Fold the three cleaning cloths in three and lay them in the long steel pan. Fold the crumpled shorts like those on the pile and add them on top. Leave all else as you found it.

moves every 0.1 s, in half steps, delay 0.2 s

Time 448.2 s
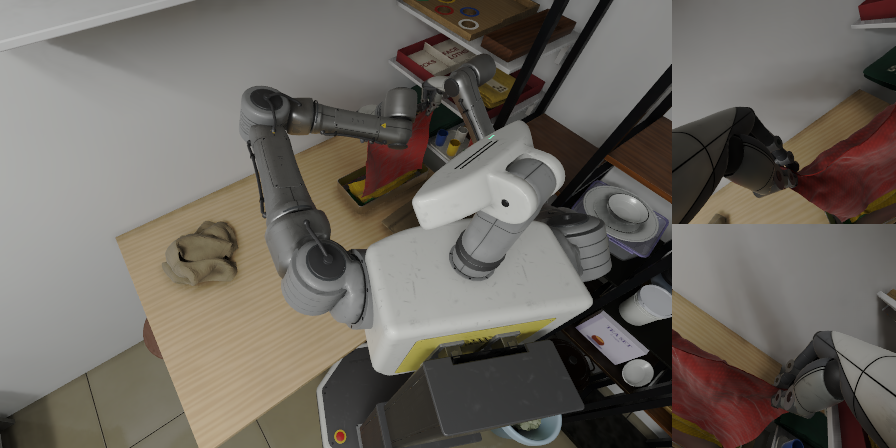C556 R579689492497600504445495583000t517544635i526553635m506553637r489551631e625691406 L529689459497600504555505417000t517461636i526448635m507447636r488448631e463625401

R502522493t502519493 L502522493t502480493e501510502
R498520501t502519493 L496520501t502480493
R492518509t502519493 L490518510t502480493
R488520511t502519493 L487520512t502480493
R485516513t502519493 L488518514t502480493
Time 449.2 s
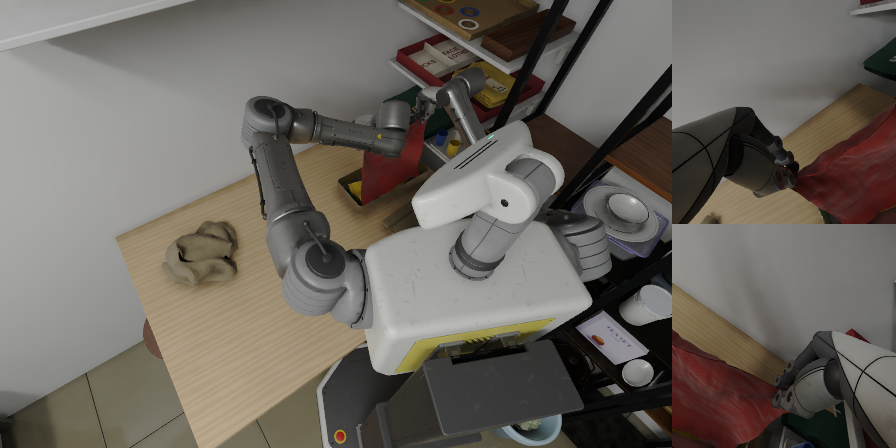C556 R577700495497600504445495583000t517544635i526553635m506553637r489551631e624694404 L527700462497600504555505417000t517461636i526448635m507447636r488448631e463631402

R499498498t502519493 Lt502480493
Rt502519493 Lt502480493
Rt502519493 Lt502480493
Rt502519493 Lt502480493
Rt502519493 Lt502480493
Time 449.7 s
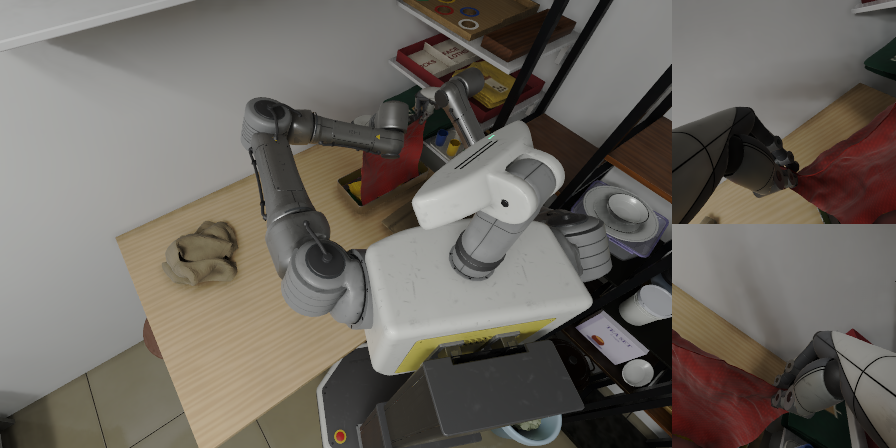C556 R576700496497600504445495583000t517544635i526553635m506553637r489551631e623694404 L526700463497600504555505417000t517461636i526448635m507447636r488448631e463632402

Rt502519493 Lt502480493
Rt502519493 Lt502480493
Rt502519493 Lt502480493
Rt502519493 Lt502480493
Rt502519493 Lt502480493
Rt502519493 Lt502480493
Rt502519493 Lt502480493
R499498498t502519493 L499498498t502480493
R496500501t502519493 L497502500t502480493
R494504502t502519493 L495506504t502480493
R492508506t502519493 L493510508t502480493
R492512509t502519493 L492510509t502480493
R490514510t502519493 L490512510t502480493
R490514510t502519493 L490514510t502480493
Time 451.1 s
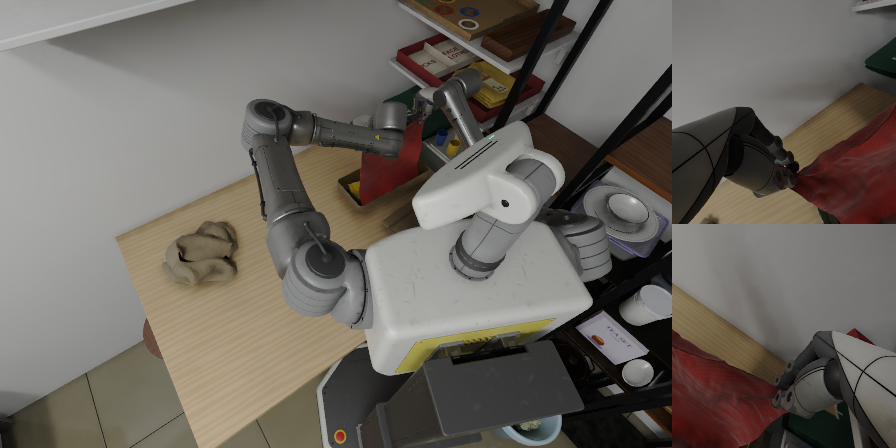C556 R575702497497600504445495583000t517544635i526553635m506553637r489551631e622694404 L526702464497600504555505417000t517461636i526448635m507447636r488448631e463633402

R490516510t502519493 L490516510t502480493
R490516510t502519493 L492516509t502480493
R492516509t502519493 L493518510t502480493
R492514509500500500500t502519493 L493518510t502480493e506508501
R493516508t502519493 L492516509502500499500t502480493
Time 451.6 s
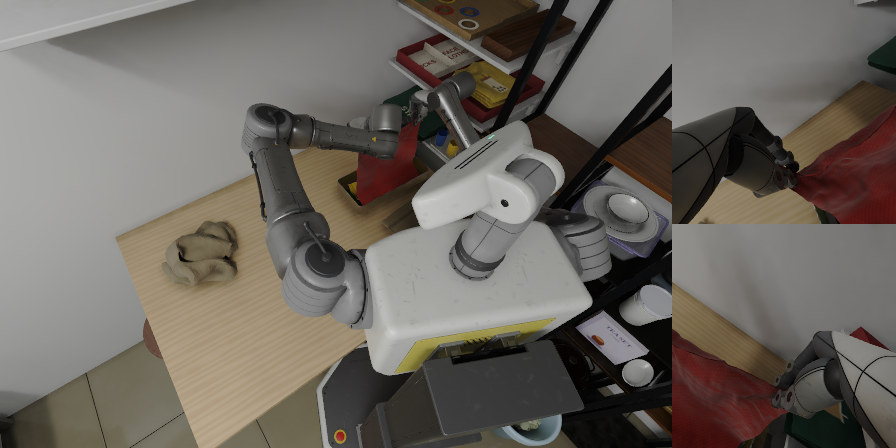C556 R573706500497600504445495583000t517544635i526553635m506553637r489551631e620694405 L523706467497600504555505417000t517461636i526448635m507447636r488448631e462636402

R493516508t502519493 L492516506t502480493
R492518506t502519493 L492518506t502480493
R492514506t502519493 L493514508t502480493
R494510505t502519493 L495512504t502480493
R496506501t502519493 L496508501t502480493
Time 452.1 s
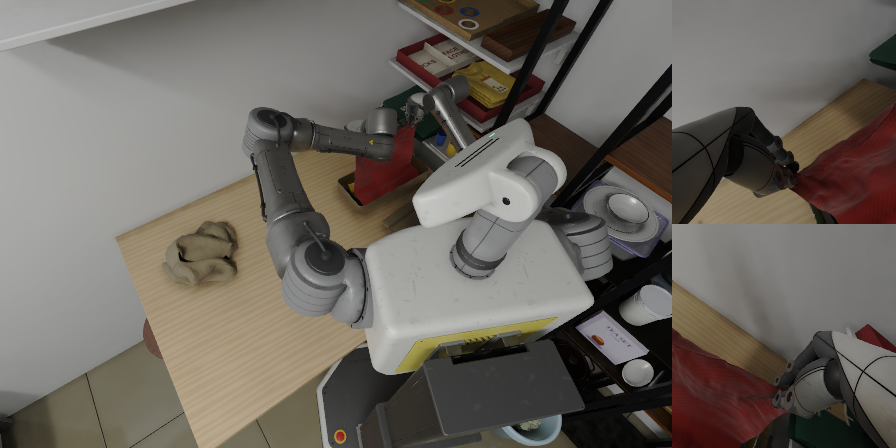C556 R571711503498600504445495583000t517544635i526553635m506553637r489551631e618693405 L522711470497600504555505417000t517461636i526448635m507447636r488448631e463638402

R498502497t502519493 Lt502480493
Rt502519493 Lt502480493
Rt502519493 Lt502480493
Rt502519493 Lt502480493
Rt502519493 Lt502480493
Rt502519493 Lt502480493
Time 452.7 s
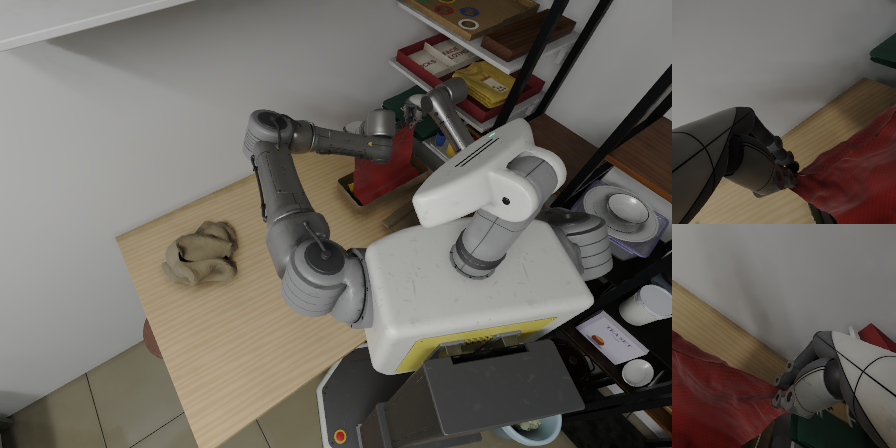C556 R571713504497600504445495583000t517544635i526553635m506553637r489551631e617693405 L521713471497600505555505417000t517461636i526448635m507447636r488448631e463640402

Rt502519493 Lt502480493
Rt502519493 Lt502480493
R499500498t502519493 L499500498t502480493
R498504501t502519493 L498504501t502480493
R497510502t502519493 L497510502498500501500t502480493
R497516502t502519493 L496516501t502480493
R500520500t502519493 L499520498t502480493
R500522497t502519493 L500524497t502480493
R502520493501500502500t502519493 L502522493t502480493
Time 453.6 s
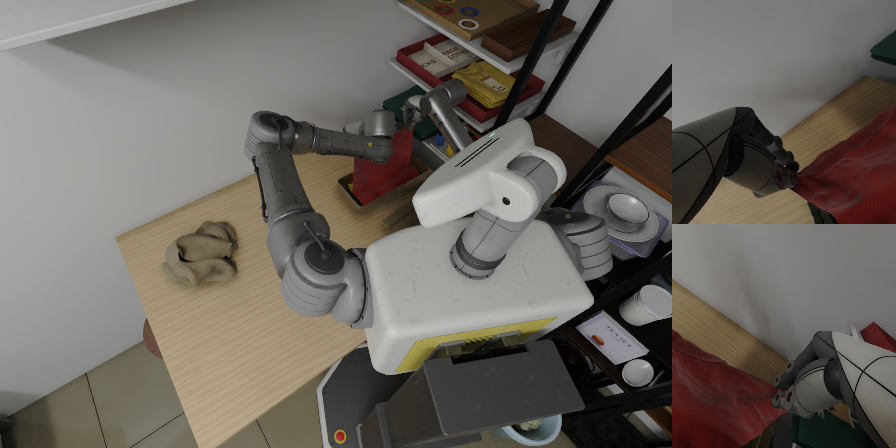C556 R570716505497600504445495583000t517544635i526553635m506553637r489551631e617693405 L520715472497600504555505417000t517461636i526448635m507447636r488448631e463641402

R503520490t502519493 L503520490t502480493
R506518488t502519493 L505518486t502480493
R508518484t502519493 L508518484t502480493
R511514482t502519493 L511516482t502480493e510508503
R512514479t502519493 L512514479t502480493
